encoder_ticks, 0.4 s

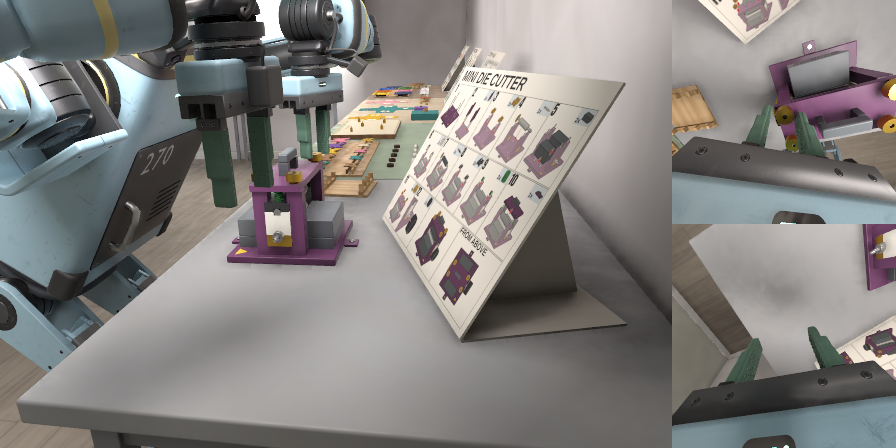R joints 149 77 -93 129 108 -103 65, 370 -344 181, 2 0 -100, 19 98 0, 65. L joints 130 18 -81 120 102 -96 -106, 361 25 145, 0 0 -100, -48 -88 0, 34. Torso joints 331. Base. Camera 552 -825 311, -18 93 -33, 98 17 -4
3739,2921,988,3518,3281,875,2793,65,3531,2258,1126,3409,3212,954,842,34,331,0,0,2048

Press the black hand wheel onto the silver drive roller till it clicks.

3727,2818,1005,3592,3253,946,2932,74,3565,2315,1178,3424,3276,913,836,34,332,0,0,2048
